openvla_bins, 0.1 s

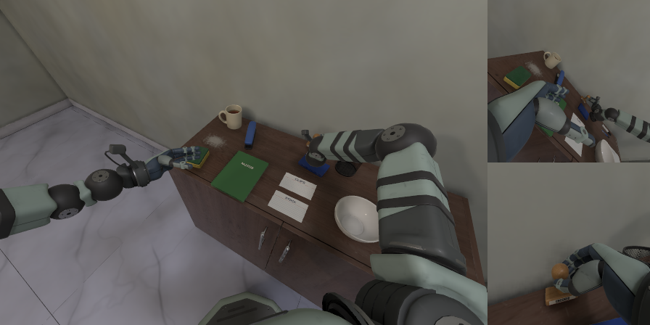R 319 -104 811, -9 -24 97, 94 -33 1, 22, tips 13 19 105, 18 57 106, 3 52 106, -10 48 102. L -135 -13 500, 100 -4 1, 3 46 -89, 81, tips 13 10 103, 18 -89 104, 3 -89 105, -11 -90 102. Camera 1395, 0 -65 -76

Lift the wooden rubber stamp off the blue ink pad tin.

118 123 124 128 126 125 24 128 128 128 128 128 128 128 128 128 128 128 128 128 128 128 128 128 128 255 128 128 128 128 128 128 128 128 128 128 128 128
